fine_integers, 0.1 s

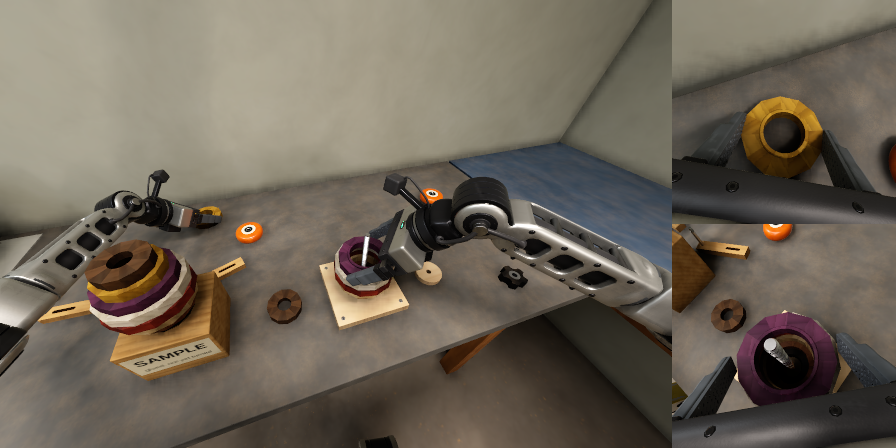R 400 -95 116, 33 56 -76, 86 -51 0, 110. L 670 314 19, 66 -34 -68, -46 -89 0, 80. Base. Head -6 43. Camera 122 -9 461, 73 -8 -68, -11 -99 0
39963,-9514,11625,-23138,-13197,-8516,10978,67003,31395,1854,26390,-6399,11598,8028,0,0,0,-1052,7502

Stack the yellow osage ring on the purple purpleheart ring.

39472,-10366,13026,-23151,-13183,-8495,10978,66872,31107,3555,26397,-6405,11590,6824,-16,0,0,-1056,7503
